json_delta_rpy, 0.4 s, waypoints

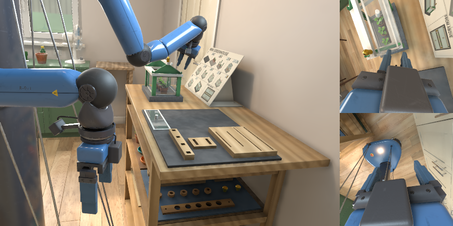R 225 -235 45, 0 0 -100, 0 -100 0, 94. L 386 609 199, -23 44 -87, 92 -19 -34, 30. Base. Camera 374 -694 393, -2 94 -33, 100 5 8

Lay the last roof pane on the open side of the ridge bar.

{"right": {"position": {"x": -0.2, "y": 0.2, "z": 0.1}}, "left": {"position": {"x": 2.0, "y": -136.5, "z": -57.3}, "rotation": {"roll": -2.5, "pitch": -8.8, "yaw": 6.9}}, "base": {"forward": -0.1, "left": 0.1, "turn_left": 0.0}}
